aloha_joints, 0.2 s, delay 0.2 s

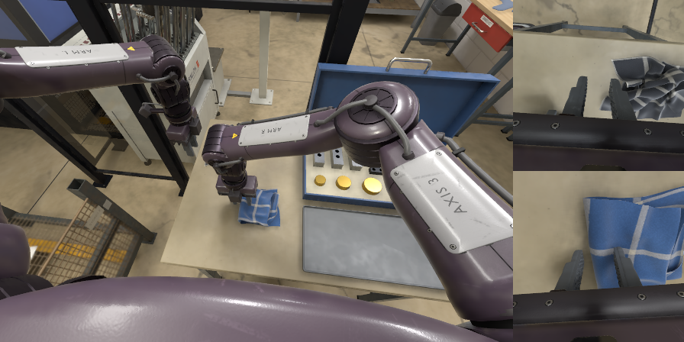R joints 91 -16 -122 70 -65 11 -2, 427 94 24, 0 -9 -100, 0 -100 9, 37. L joints 106 42 -120 88 -72 12 43, 536 264 137, 0 0 -100, 100 -2 0, 28. Torso joints 770. Base. Head 7 56. Camera 128 11 649, 56 7 -83, 12 -99 0
[1.849, 0.728, -2.089, 1.527, -1.249, 0.214, 0.759, 0.25, 1.586, -0.276, -2.127, 1.221, -1.134, 0.192, -0.039, 0.34, 0.770, 0.000, 0.000, 0.000, 0.121, 0.969]

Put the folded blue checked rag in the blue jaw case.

[1.848, 0.731, -2.085, 1.529, -1.250, 0.210, 0.777, 0.25, 1.564, -0.270, -2.107, 1.207, -1.152, 0.167, -0.056, 0.34, 0.769, 0.000, 0.000, 0.001, 0.120, 0.969]
